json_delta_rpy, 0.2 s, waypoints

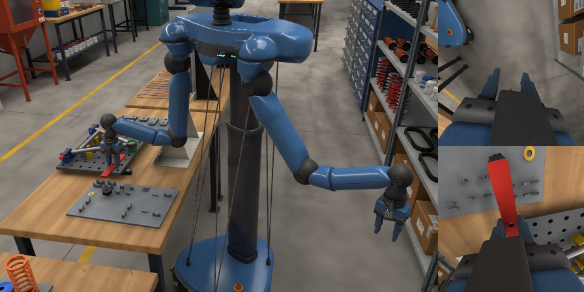R 352 -415 107, 4 -2 -100, 52 -85 4, 30. L 37 745 172, 0 1 -100, 0 100 1, 47. Base. Camera 1098 996 1028, -63 -61 -48, -68 73 -2

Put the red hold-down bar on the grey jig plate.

{"right": {"position": {"x": -12.0, "y": -52.3, "z": 9.8}, "rotation": {"roll": -1.7, "pitch": -0.6, "yaw": 0.0}, "grip": 0.20}, "left": {"position": {"x": -0.1, "y": 0.1, "z": 0.1}}, "base": {"forward": 0.0, "left": 0.2, "turn_left": 0.0}}
